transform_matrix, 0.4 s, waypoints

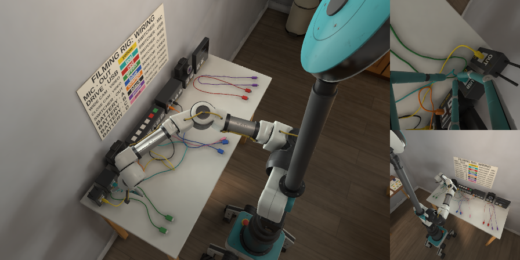R 680 215 55, 41 1 -91, 91 3 41, 24, tips 0 -29 167, 11 7 199, -11 7 199. Base. Camera 146 500 1367, 25 -47 -85, -88 -47 0
matrix: -0.029 0.911 0.410 0.680 1.000 0.026 0.013 0.215 0.001 0.410 -0.912 0.055; gripper: 0.024; thumb: 0.000 -0.029 0.167; index: 0.011 0.007 0.199; middle: -0.011 0.007 0.199
base: 0.000 0.000 0.000

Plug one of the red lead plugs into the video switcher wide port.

matrix: 0.213 0.894 0.394 0.644 0.977 -0.194 -0.088 0.157 -0.002 0.404 -0.915 0.084; index: 0.012 0.007 0.199
base: 0.000 -0.001 0.000
